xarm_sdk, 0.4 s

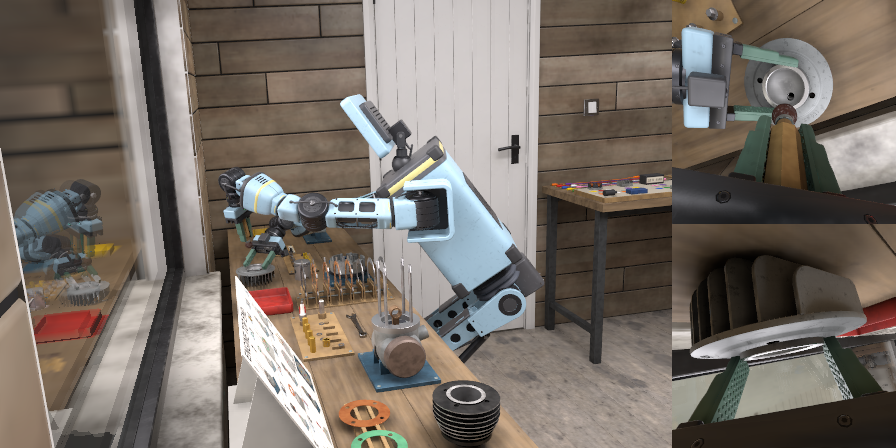R 672 117 61, 29 80 -53, -94 35 0, 68. L 688 145 173, -6 -22 -97, 35 91 -23, 25. Base. Camera 51 2115 672, 16 -96 -23, -99 -15 -6
right.set_servo_cartesian([672.3, 117.1, 60.7, 179.9, 58.3, -110.3])
right.set_gripper_position(529)
left.set_servo_cartesian([688.4, 144.8, 172.9, -166.8, 1.0, 159.3])
left.set_gripper_position(192)
base.move(0.0, 0.0, 0.0)

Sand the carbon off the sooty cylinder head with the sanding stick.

right.set_servo_cartesian([672.8, 116.2, 47.1, 179.4, 56.8, -110.8])
right.set_gripper_position(454)
left.set_servo_cartesian([681.3, 132.0, 119.9, -166.6, 0.9, 159.3])
left.set_gripper_position(3)
base.move(-0.2, -0.1, 0.0)
